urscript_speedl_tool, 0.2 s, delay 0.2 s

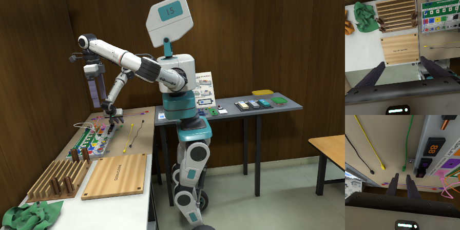R -452 631 1718, 7 70 71, -100 0 10, 27. L -361 292 1099, 0 100 0, -5 0 100, 128. Base. Camera 1481, -4 34 94, 99 10 0

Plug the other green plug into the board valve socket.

speedl(in_tool([0.000, 0.000, 0.000, 0.00, 0.00, 0.00]), a=5) # right
rq_move(202) # right
speedl(in_tool([0.000, 0.000, 0.000, 0.00, 0.00, 0.00]), a=5) # left
rq_move(0) # left
set_base([0.000, 0.000, 0.00])
